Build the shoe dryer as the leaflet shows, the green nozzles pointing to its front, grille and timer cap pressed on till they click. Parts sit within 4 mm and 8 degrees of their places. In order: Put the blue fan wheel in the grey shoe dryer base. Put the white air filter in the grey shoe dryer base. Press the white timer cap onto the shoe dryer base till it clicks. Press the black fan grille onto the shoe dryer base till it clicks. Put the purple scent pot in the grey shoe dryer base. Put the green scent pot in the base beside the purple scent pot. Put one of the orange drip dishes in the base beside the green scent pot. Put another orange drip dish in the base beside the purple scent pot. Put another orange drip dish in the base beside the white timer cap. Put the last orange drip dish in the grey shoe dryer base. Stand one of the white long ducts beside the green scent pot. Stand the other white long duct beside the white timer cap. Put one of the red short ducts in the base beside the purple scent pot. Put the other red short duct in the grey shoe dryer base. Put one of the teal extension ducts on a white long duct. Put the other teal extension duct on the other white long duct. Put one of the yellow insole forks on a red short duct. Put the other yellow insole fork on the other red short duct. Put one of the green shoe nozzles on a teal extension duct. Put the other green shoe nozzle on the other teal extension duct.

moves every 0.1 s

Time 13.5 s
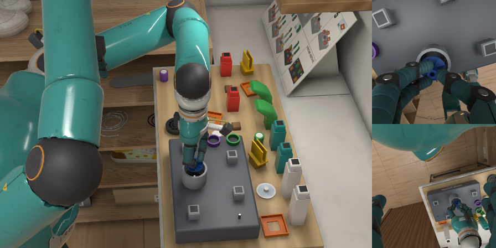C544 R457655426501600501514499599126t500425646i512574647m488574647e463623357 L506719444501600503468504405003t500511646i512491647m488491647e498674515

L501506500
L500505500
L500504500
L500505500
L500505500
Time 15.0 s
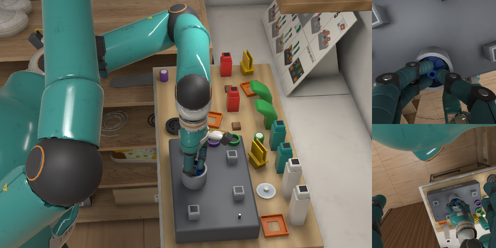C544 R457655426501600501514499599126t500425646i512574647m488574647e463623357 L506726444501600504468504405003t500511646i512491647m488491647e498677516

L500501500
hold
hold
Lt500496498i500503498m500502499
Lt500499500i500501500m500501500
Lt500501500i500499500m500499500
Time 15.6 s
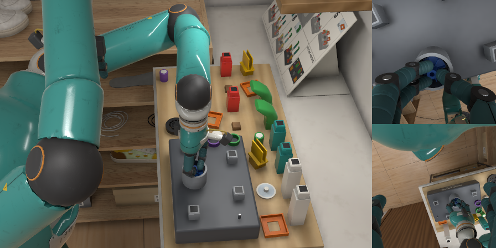C544 R457655426501600501514499599126t500425646i512574647m488574647e463623357 L506726444501600504468504405004t500511646i512491647m488490647e498677516

Lt500502500i500498500m500498500
Lt500503500i500497500m500497500
Lt500504500i500496500m500495500
Lt500506500i500495500
Li500497499m500497499
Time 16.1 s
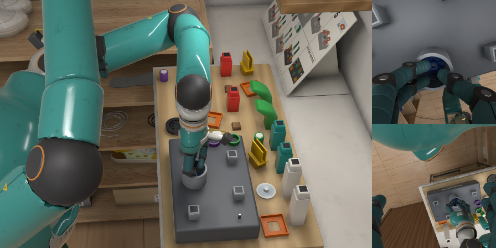C544 R457655426501600501514499599126t500425646i512574647m488574647e463623357 L506726444501600504468504405010t500514645i512487647m488487647e498677516

Lt500506500
Lm500497500
Lt500506501i500498500
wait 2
Lt500500501i500502500m500501500
L500498499t500499500m500502500
L499490499
L501480500500499500500t500502501i500498500m500498500
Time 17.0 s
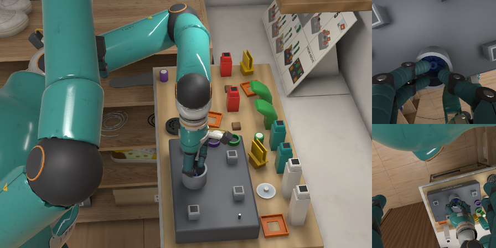C544 R457655426501600501514499599126t500425646i512574647m488574647e463623357 L506724444501600504468504405010t500514644i512487646m488488646e498676515

L510479501500494500500
L521483501499489500500i500498501m500498501
L528491501499486500500
L533498501499483500500
L533502501500482500500
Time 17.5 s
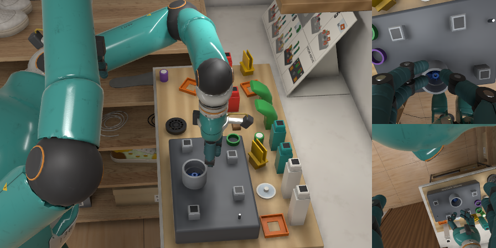C544 R457655426501600501514499599126t500425646i512574647m488574647e463623357 L516717444500600503486503401014t500516645i512485647m488485647e499673514

L532503501500482499500
L531502501499482499500
L530503501499482499500
L530504501499482499500
L531505501499482499500
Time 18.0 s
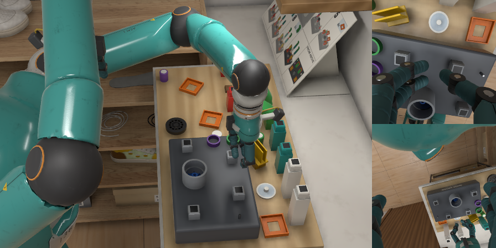C544 R457655426501600501514499599126t500425646i512574647m488574647e463623357 L535719445500600502524502403014t500516645i512485647m488485647e501675509

L532507501499482500500
L532511501500482500500
L528519501500483499500
L523526501499485499500
L513531501499491499500e502511497
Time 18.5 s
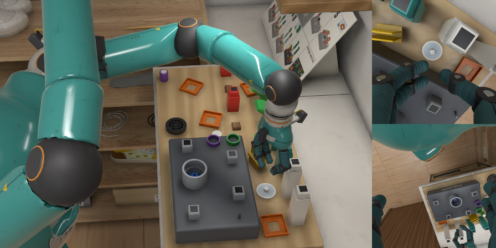C544 R457655426501600501514499599126t500425646i512574647m488574647e463623357 L551727445499600500554501416014t500516645i512485647m488485647e504679502

L504532500
L500527500
L499522500
L500510500500500500500
hold
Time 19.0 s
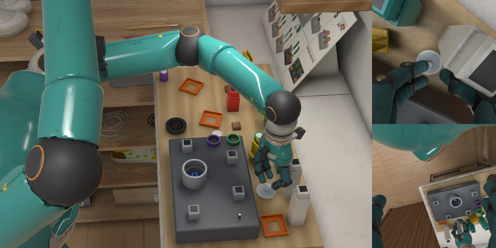C544 R457655426501600501514499599126t500425646i512574647m488574647e463623357 L551740445500600500556500417014t500516645i512485647m488485647e504684503

hold
hold
hold
L500506500t500504501i500496500m500496500
L499513500501500500500t500504501
L499516500t500503500
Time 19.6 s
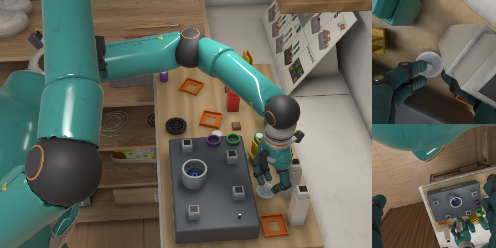C544 R457655426501600501514499599126t500425646i512574647m488574647e463623357 L551744445500600501556501417020t500519646i512482647m488482647e504685503

L499515500
L500512500
L500509500
L500505500
hold
Lm500499500
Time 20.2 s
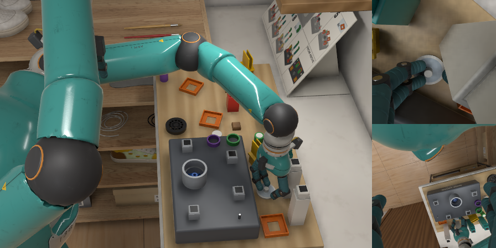C544 R457655426501600501514499599126t500425646i512574647m488574647e463623357 L551748445500600501556501417021t500520645i512481647m488482647e504688503

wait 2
L500501500
L500500500i500499500
Lm500499500
hold
Lm500499500
hold
Lt500496500i500504500m500504500
Lt500495500i500505500
Lt500495500i500505500m500505500
Lt500495500i500505500m500505500
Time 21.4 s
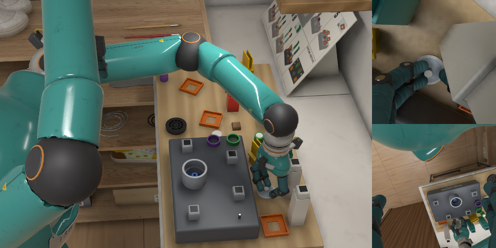C544 R457655426501600501514499599126t500425646i512574647m488574647e463623357 L551748445500600501556501417013t500515645i512485647m488485647e504688503

Lt500495500i500505500m500505500
Lt500499500i500505500m500505500
L500500500i500500499m500505500
Lt500501500m500506500
Lt500501500i500498500m500506500
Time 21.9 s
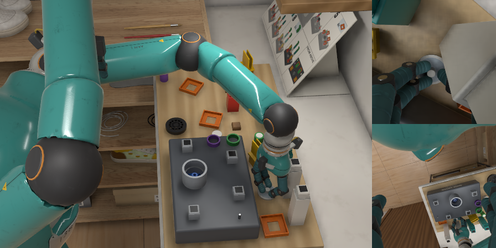C544 R457655426501600501514499599126t500425646i512574647m488574647e463623357 L551748445500600501556501417007t500513646i512487646m488492647e504688503

Lt500499499i500500501m500501499
Lt500496499i500503500m500502499
Lt500496499
hold
Lt500501501i500502500m500502501
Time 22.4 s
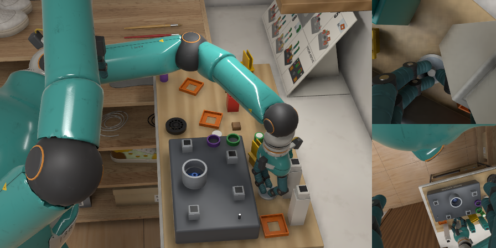C544 R457655426501600501514499599126t500425646i512574647m488574647e463623357 L551748445500600501556501417002t500510645i512489647m488494646e504688503

Lt500499499i500503499m500501499
Lt500498499m500501499
Lt500496499i500503499m500502499
L500498500m500501500
L500496500
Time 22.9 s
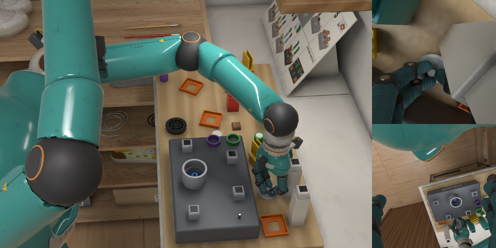C544 R457655426501600501514499599126t500425646i512574647m488574647e463623357 L551747445500600501556501417000t500510645i512489647m488496646e504688503

L500494500t500498499
L500493500m500501500
L500495500i500504499
hold
hold
